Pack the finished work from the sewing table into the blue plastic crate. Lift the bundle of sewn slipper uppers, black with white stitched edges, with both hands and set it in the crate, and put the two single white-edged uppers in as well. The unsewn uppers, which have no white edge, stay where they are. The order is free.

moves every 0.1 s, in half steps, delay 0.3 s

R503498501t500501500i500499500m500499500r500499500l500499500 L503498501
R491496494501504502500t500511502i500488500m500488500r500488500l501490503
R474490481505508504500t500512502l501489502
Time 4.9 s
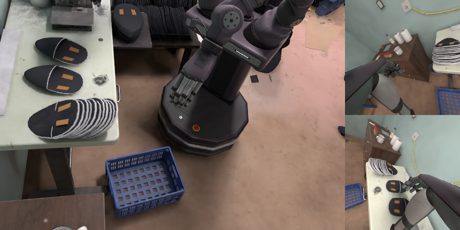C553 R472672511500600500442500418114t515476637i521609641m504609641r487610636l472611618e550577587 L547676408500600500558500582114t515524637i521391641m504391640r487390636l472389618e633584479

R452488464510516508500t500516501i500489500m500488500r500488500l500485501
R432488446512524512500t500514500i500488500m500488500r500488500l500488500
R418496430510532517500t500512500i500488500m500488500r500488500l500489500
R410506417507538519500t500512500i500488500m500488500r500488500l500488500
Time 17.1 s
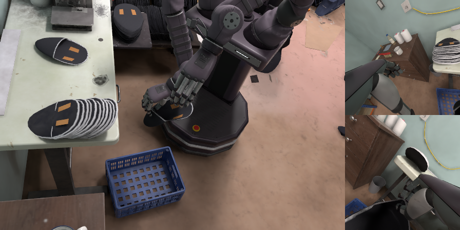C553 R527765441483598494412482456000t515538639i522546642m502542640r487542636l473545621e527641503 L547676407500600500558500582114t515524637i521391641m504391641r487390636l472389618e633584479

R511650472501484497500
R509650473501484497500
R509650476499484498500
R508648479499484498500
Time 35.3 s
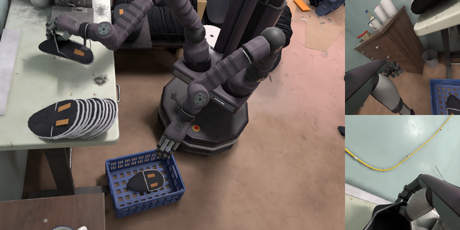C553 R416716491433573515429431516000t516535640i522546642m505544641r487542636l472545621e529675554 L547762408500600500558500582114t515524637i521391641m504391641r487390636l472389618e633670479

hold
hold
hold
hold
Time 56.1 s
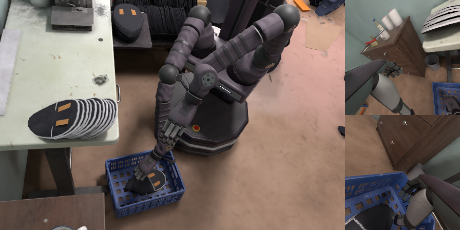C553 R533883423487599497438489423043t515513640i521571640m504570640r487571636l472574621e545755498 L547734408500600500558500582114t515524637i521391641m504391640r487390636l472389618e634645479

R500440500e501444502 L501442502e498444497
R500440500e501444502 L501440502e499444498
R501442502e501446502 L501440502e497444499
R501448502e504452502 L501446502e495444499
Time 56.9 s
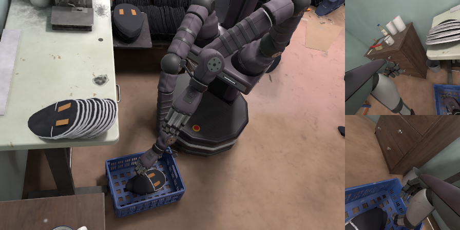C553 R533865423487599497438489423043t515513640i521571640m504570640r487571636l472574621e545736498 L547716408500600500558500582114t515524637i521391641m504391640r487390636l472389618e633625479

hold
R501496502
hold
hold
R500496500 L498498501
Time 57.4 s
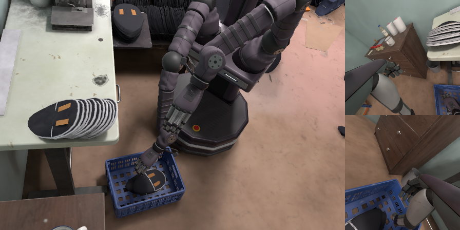C553 R533863423487599497438489423043t515513640i521571640m504570640r487571636l472574621e546734499 L547715408500600500558500582114t515524637i521391641m504391641r487390636l472389618e633622479

R502488499 L491500501500500504500
R502476499 L479500501502500511500
R502456496501502497500 L468502501504498518500
R502436496501506495500 L457504498507498524500
R503410498503510489500 L449506496510498529500
R505386501502514485500 L445506494513498532500
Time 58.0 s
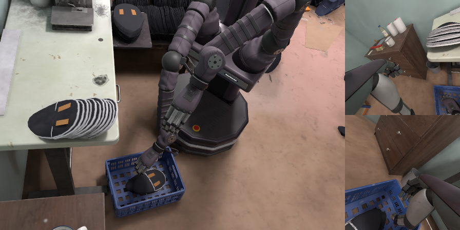C553 R533861423487599497438489423043t515513640i521571640m504570640r487571636l472574621e545731498 L545715407497600501558501582114t515524637i521391641m504391641r487390636l472389618e632623479

R505366504502518480500e458360488 L445504494515498533500
R505356509503522477500 L449502493515498533500
R505350511502526476500 L453502491516500530500
R502348515503526475500 L457500491515500528500
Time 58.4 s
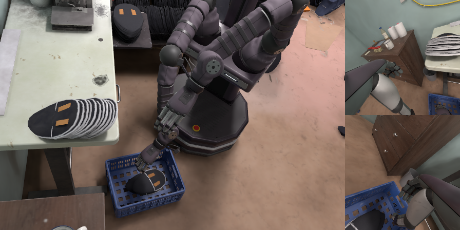C553 R534848423493600498433494426043t515513640i521571640m504570640r487571636l472574621e539715495 L536716407482598506556505582114t515524637i521391641m504391640r487390636l472389618e630625476

R503348517503528475500 L460502492515500524500
R501348518502528473500e478358532 L463502492515500521500
R503348520502530473500 L465500493515500521500
R501348521502530473500 L469500491517500520500
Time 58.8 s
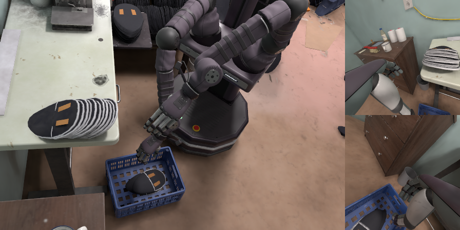C553 R535825424505600499424503436043t515513640i521571640m504570640r487571636l472574621e532692497 L528716406467593514555507583114t515524637i521391641m504391641r487390636l472389618e630629470

R502348522502532473500 L471500492516500518500
R500348523499532472500 L473498491515500517500
R497348525499534472500 L471498492515500517500
R491350527497534472500 L473498491515500517500
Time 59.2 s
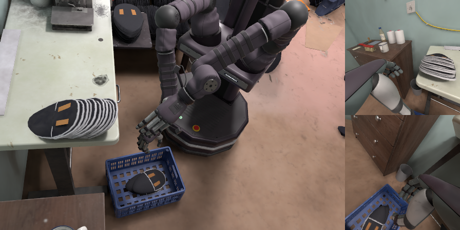C553 R535802427519598497416515448043t515513640i521571640m504570640r487571636l472574621e530671504 L522717405458588522555505583114t515524637i521391641m504391640r487390636l472389618e631634462

R480352529496536470500 L473500491518502517500
R472354531496538470500 L473500491518502517500
R460358534494538471500 L472500489519502516500
R450364537493540469500 L472496489519500516500
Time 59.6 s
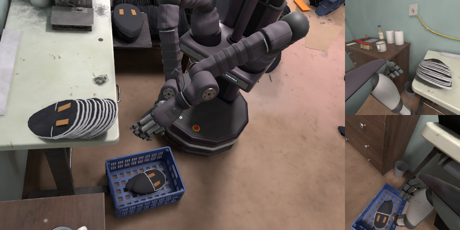C553 R536782430530595492411525462043t515513640i521571640m504570640r487571636l472574621e529657512 L518716404451583528555503584114t515524637i521391641m504391641r487390636l472389618e633638457

R438370540491540470500 L474498488519500516500
R427376542491542470500 L474498488519500516500
R418384543490542471500 L474498488521502515500
R410390545489542474500 L476498487520502514500
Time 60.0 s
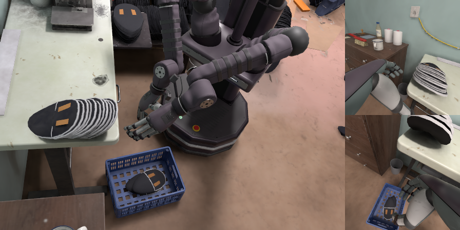C553 R531760434542589482410538479043t515513640i521571640m504570640r487571636l472574621e527644526 L513716403445575537555500583114t515524637i521391641m504391640r487390636l472389618e635647449

R403398548489542474500e480474587 L476496487522502513500
R395406547489544474500e482480581 L477496486522502513500
R388412547487544475500e481488572 L477496486522500513500
R385420549488544477500 L477498486521500511500
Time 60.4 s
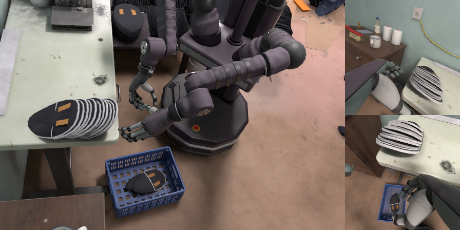C553 R517739440550579464415553499043t515513640i521571640m504570640r487571636l472574621e524634545 L508716401439565546556494582114t515524637i521391641m504391641r487390636l472389618e635658441

R379426548488542479500 L478498487521500511500
R376432550489542481500 L481498488521502511500
R373438549489540481500 L483498487520502509500
R372444547489540481500 L483498487520500509500
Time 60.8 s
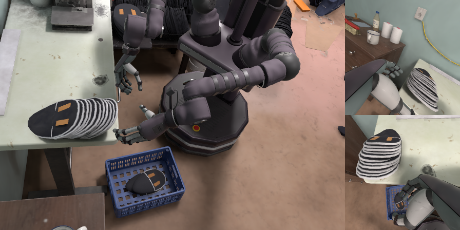C553 R500725447549570447424564514043t515513640i521571640m504570640r487571636l472574621e522632556 L504715399436555553557488581114t515524637i521391641m504391640r487390636l472389618e633668437

R371448546490540483500 L482496490519500507500
R371454546491538485500e471522518 L482496490519500507500
R381462542492534486500 L485496490518500506500
R394468537493530488500 L489498490515500505500
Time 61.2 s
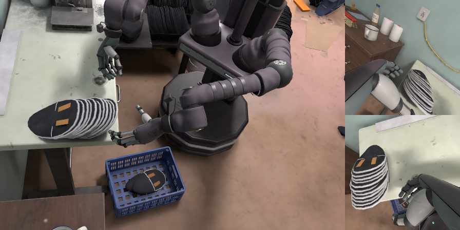C553 R480715453542561433436572526043t515513640i521571640m504570640r487571636l472574621e520633561 L500715397434546559559482579114t515524637i521391641m504391640r487390636l472389618e630675436

R413476530494526490500 L491498494512500504500
R433480524496520493500 L495498496509502504500
R457488517497514495500
R477492509 L500498500
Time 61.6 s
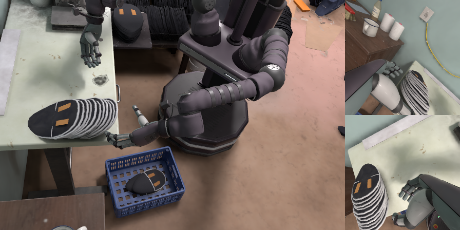C553 R461709459534555424447578533043t515513640i521571640m504570640r487571636l472574621e516636563 L498714396433539563559477577114t515524637i521391641m504391640r487390636l472389618e626680436

hold
hold
hold
hold
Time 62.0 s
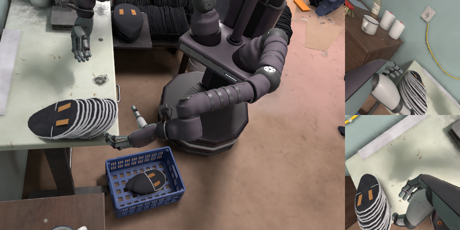C553 R453708461529553421452580536043t515513640i521571640m504570640r487571636l472574621e514637563 L497714395433536565560475576114t515524637i521391641m504391640r487390636l472389618e624682436

hold
hold
R504496502 L504496502
hold
hold
R503498501 L503496501
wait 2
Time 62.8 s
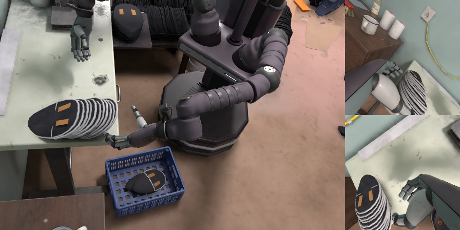C553 R453707461529553420452580536043t515513640i521571640m504570640r487571636l472574621e515637563 L497714395433536565560475576114t515524637i521391641m504391640r487390636l472389618e624682436

hold
Li500499500
Lt513489504i502490497m500496500r500499500
Lt547459502i506472488m500483499r498489498l498497498
Lt565418483i511464481m501454488r495474493l492490494
Lt547398461i512466476m502446477r491458481l485482485
Lt516422462i508481484m502457472r490461476l481478479
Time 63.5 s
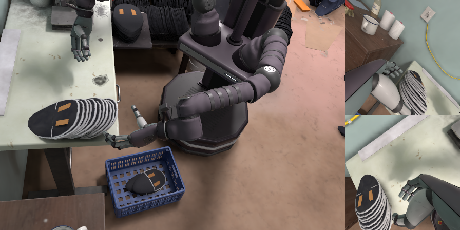C553 R453707461529553420452580536043t515513640i521571640m504570640r487571636l472574621e515637563 L497714395433536565560475576114t518522638i521388640m504390641r487390636l472389618e624682436

Lt496459477i504485484r493476480l484483481
Lt493484491i502491490r497490489l490490487
Lt494493497r499495494l495495492
Ri500500501 Lt497495496m500499499l498497495
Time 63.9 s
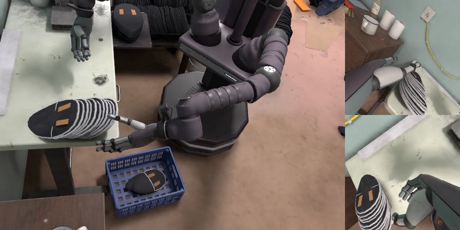C553 R453707461529553420452580536043t515513640i521571640m504570640r487571636l472574621e514637563 L497714395433536565560475576061t582412604i535345614m506328615r477342614l454371604e624682436

Rt511507501i502515503m500506503r500501500 Lr500499499
Rt543532494i506547498m500534507r498517504l499505501
Rt559557478i511567485m500573496r494549501l494524499
Rt548570461i513570465m501581480r490575484l486546488
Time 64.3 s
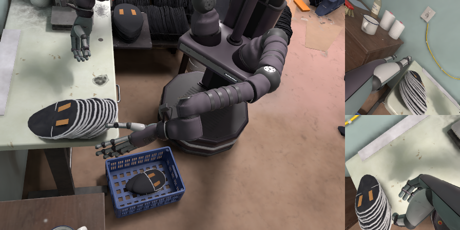C553 R453707461529553420452580536043t515513640i521572641m504571640r487571636l472574621e515637563 L497714395433536565560475576055t576401598i536337605m506325610r475335605l448366596e624682436

Rt519557462i509543469m502565465r490571467l483548480
Rt499534476i504520480m501529477r495538475l484536475
Rt498510493i501506492m501514485r498516483l489516483
Rt497502500r499505493l493507490
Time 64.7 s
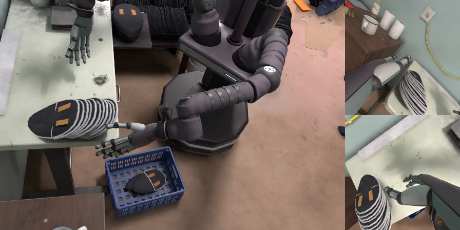C553 R453707461529553420452580536059t581578612i534651619m505653632r479637631l462611615e514637563 L497714395433536565560475576055t576401597i536337605m506324610r475335606l448366596e624682436

Rt499501500r499504495
L501500502i499507508m500507509r501507509l501502502
L493506504499500503500i498514515m500516517r502515516l502508509
L484514508r502515515
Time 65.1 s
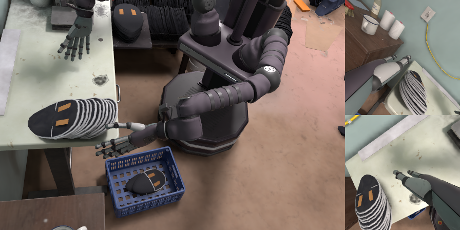C553 R453707461529553420452580536055t577598598i536661608m506675611r475664606l447637593e515637563 L497714395433536565560475576055t576401597i536337605m506324610r475335606l448366596e624682436

L470524511499500505500i498517514m500516513r502515513l502507506
L462532514500500507500i498518513m500512510r501507506l502507504
L455538518499500510500i499508506m500510508r501509507l502507504
L453538519m500504503r500504503l501504501
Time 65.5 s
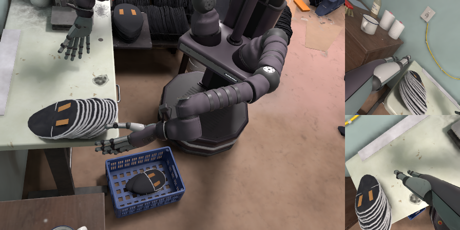C553 R453707461529553420452580536054t577600597i536661608m506676611r475665605l447637592e515637563 L496714395433535565560476576042t576401597i535349619m506338626r477349621l450374606e623683436

L454538521498498508500t499499500i499503502m500502501r500502501
L455536523500498507500t497498499i499508504m500505503r501504503l501504503
L456534524500500507500t494496498i499509505m500509505r501507504l502507504
L459530525500500507500t494496498i499507504e459542520
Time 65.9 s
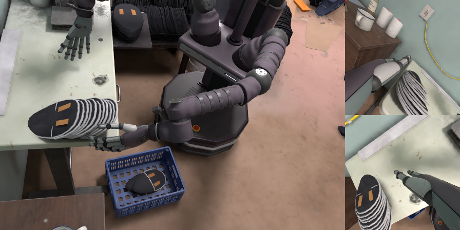C553 R453707461529553420452580536054t577600597i536661608m506676611r475665605l447637592e515637563 L488721398431533565561479576029t576401597i533362628m506351636r478359630l452383611e616689439

L466524525t504502501i500497499m500501501r500503501l500501500
L474518523
L483506527499496503500
L491502536500492500500l500499500
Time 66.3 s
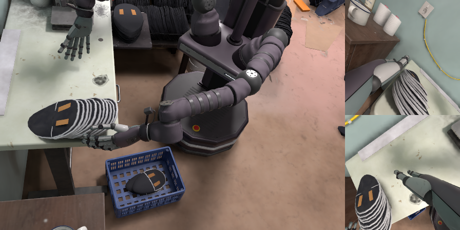C553 R453707461529553420452580536054t577600597i536661608m506676611r475665605l447637592e515637563 L481726402430530565562482576016t570396595i532372634m506360640r479366633l454389615e610695442

L498498546500488500500
L500500558500486500500
L499502571500484500500
L496502582500482500500m500501500
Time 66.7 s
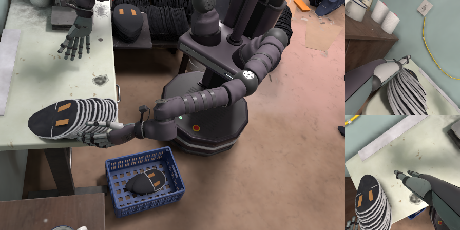C553 R453708461529553420452580536054t577600597i536661608m506676611r475665605l447637592e514637563 L478727406428530563561482577023t577400597i532367632m506357640r479366633l453387614e612693440

L493502593502480499500
L492502594502478499500m499503501
L489502593502476499500r500502501
L489500589500476500500m499503502
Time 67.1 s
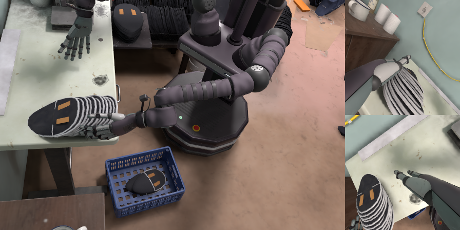C553 R453707461529553420452580536054t577600597i536661608m506676611r475665605l447637592e514637563 L476727416423530556553483583024t577400597i532367632m506355638r479365632l453387614e615678441

L486500581500478500500m498504502r500502502
L486498574502480499500
L485498563502484499500m498504502
L486498553502486499500
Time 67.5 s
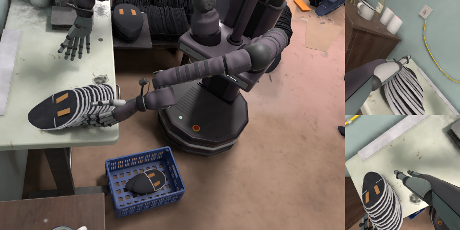C553 R453707461529553420452580536054t577600597i536661608m506676611r475665605l447637592e514637563 L474728429416530546542483589024t577400597i532367632m507356638r479365632l453387614e607661454

L490498537m498503502
Lr500501500
L497498514m498503502
Lm497503502
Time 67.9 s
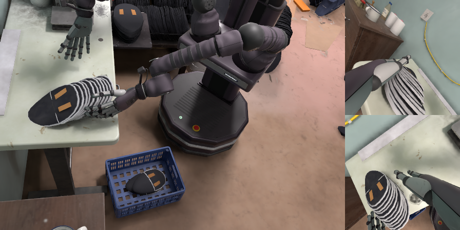C553 R453707461529553420452580536054t577600597i536661608m506676611r475665605l447637592e514637563 L472728437412530537533483593023t577400597i532367632m506357639r479366634l453387614e601655464

hold
hold
hold
R496508493i499495505m500493509r501492509l502495507 L500498493505502497500r500500499
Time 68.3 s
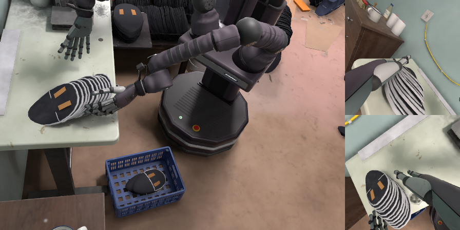C553 R453707461529553420452580536054t577600597i536661608m506676611r475665605l447637592e514637563 L472728439412530536532483593023t577400597i532367632m506357639r479367633l453387614e600655465

R486520485i498488513m500484517r502484517l503489513 L499494482512504493500
R476536475501502502500r502483517l503489512 L497490464518506487500r500499500
R469548468i499492506m500487512r503479517l503490509 L494486455524508481500r500499500
R465550462499504503500i500494504m500481513r501492507l504486510 L490484450526510477500m500501500
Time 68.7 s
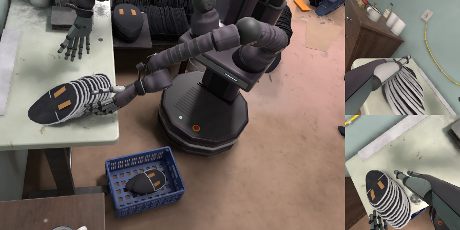C553 R452708461529553420452580536046t577600597i535653617m506668620r476657615l448632599e514638562 L471728439412530537533481593023t577400597i532367632m505358640r479367633l453387614e600655465

R466552460498504501500i499493504m500493505r501489507l501495504 L486482450527510474500m502498499
R471546459498504501500i499492503m500490506l502492505 L481486458527510472500
R478542460t499500500i501511490m500497502r500498501l500498501 L475488466527508472500
R484532463t497502499i501505495m500491505r501493504l501496503e482544466 L473492479526508473500
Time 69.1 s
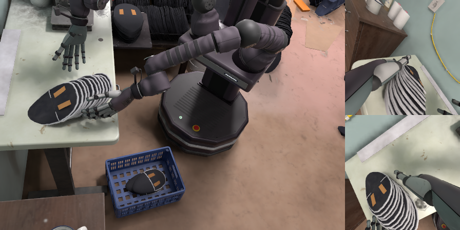C553 R448715456528553420452580536029t577600597i533639629m506649636r478641629l452618611e510643558 L470727433417534544534467588022t577400597i532367632m504360641r479366633l453387614e599656464

R492524467t496503499i499494503m500490506r502489506l502494504 L473494486524506474500
R498516473t494504498i499488507m500491505r501491505l502495503 L476496496519506477500
R502508480t503498501i499494504m500503498r500505498l500500499 L483498499515504482500
R506504480r499508496l499503498 L487498510
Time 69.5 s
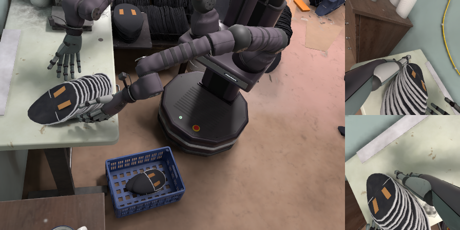C553 R444722450527553420452580537026t575601596i533642625m506642640r479632634l453614614e507650552 L466725428425538553532450581023t577400597i532367632m505358640r479366633l453387614e594663465

R513500476 L488498519
R517498471t501499500 L487498529
R520498467 L486498534
R520498464 L484498540
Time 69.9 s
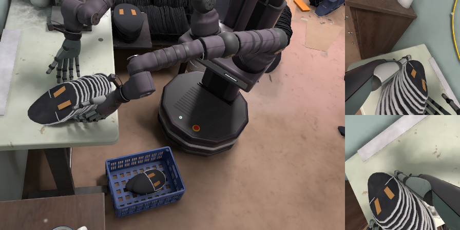C553 R443724446527553420452580537023t576600597i532633631m506642640r479633634l453613614e506653549 L463726428430541558528441576023t577400597i532367632m505358640r479366633l453387614e587675468

R524496459i500498500m500499501 L482498544i500502501
R527498456497500499500m500497502 L481500549m500506503
R531498451i500494503m500496503r500496502 L478500553i499508504m500509505
R533498450m500494504l500497501 L479502557i499510506m500513507
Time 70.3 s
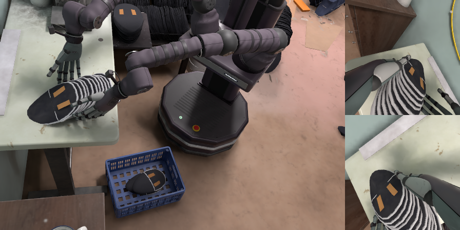C553 R445724442526555420452579539027t577599597i532637629m506646637r479637631l453614614e507654545 L461725432429542556526442577030t577400597i533361628m506350635r479365632l453387614e585674471

R534496449i501490506m500492505r501493504l501496502 L477500558i498512507m500516509r500505503
R532486452i501488507m500490506r501491505l501494503 L480490556i498514509m500518511r501507504l500503502
R531472458i501486508m500488507r501489506l501493504 L485478552i498517509m500521512r501508505
R528450462i501484509m500487508r501488507l501491505 L487458548i498518510m500523513r501509506l501505503
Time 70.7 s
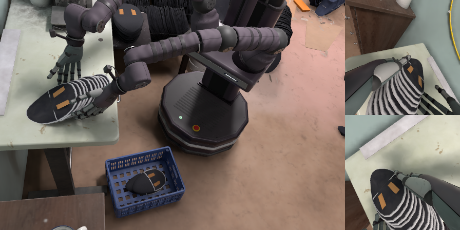C553 R446724439523558422451576542030t577599597i531641626m506649636r478640629l452617611e508654541 L459725434428545554524444579033t577400597i533359626m506347632r478361630l453385613e584672474

R527432467i502483510m500486508r501487507l502491506 L488442545i498519510m500525514r501511507
R527424467i502482510m500486508r501487508l502490506 L488434542i498519510m499526514r501511506l502505503
R525428468i502482510m500486507r501487507l502490506 L488436542i499519510m499526514r501511506
R525444468i502482509m500487507r501488507l502490505 L488456542i499518509m499526513
